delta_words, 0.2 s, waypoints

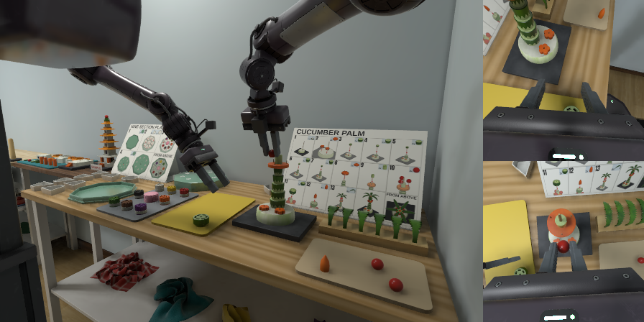R 80 95 678, 22 91 36, 86 0 -51, 20. L -62 192 695, 60 76 -25, -38 0 -92, 61. Base. Camera 1095, 0 18 98, 100 0 0

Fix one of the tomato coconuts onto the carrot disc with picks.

R down 1 tipaway 0 close 2 L right 0 ccw 1 B500500500
